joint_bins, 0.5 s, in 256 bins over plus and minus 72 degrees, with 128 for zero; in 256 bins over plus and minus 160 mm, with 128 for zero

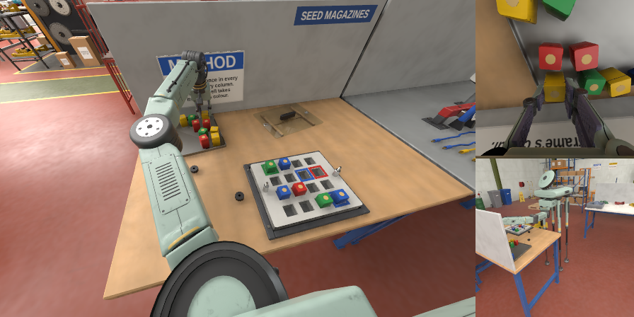R joints -24 98 83 46 -88 -89 -17, 955 -4 70, 21 -3 -98, 11 99 0, 33. Torso joints 619. Base. Camera 234 -16 498, 66 -14 -74, -21 -98 0

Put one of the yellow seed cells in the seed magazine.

122 137 126 155 120 122 104 59 127 128 128 128
